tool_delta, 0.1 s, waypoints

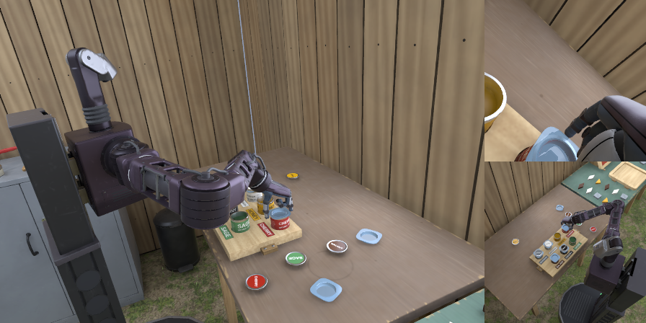R 49 482 813, -1 100 1, 94 0 35, 44, tips 12 1 105, 12 77 105, 5 37 60, -8 34 54, -18 33 48. Base. Camera 1374, -4 36 93, 99 12 0

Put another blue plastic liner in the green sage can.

R500500499500500500502t500499500i500502500m500500501r500500500l500500501 B500500500
